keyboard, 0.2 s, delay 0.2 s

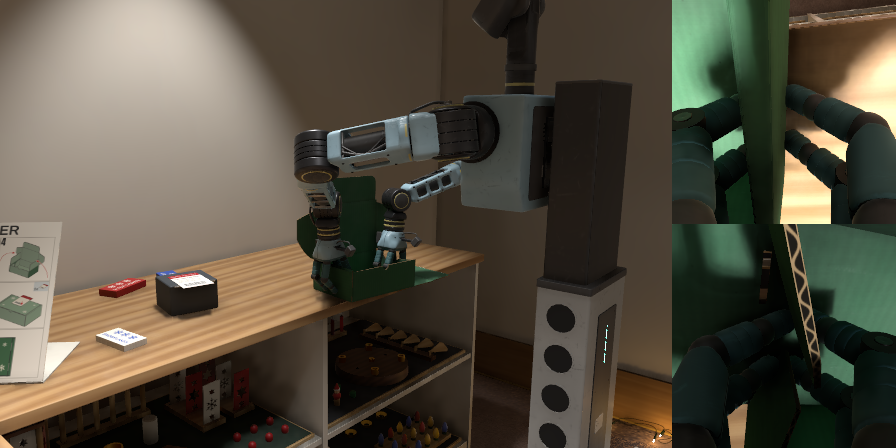R 152 455 1632, -8 99 -8, -64 -11 -76, 0, tips 18 0 127, 19 15 130, -19 5 126, -19 -11 127. L -11 445 1494, 5 100 4, -76 7 -65, 3, tips 19 6 128, 19 -13 128, -19 -14 128, -19 6 129. Base. Camera 1230, 0 18 98, 100 0 0

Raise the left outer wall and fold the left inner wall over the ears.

L> f1 k2 j2 x3
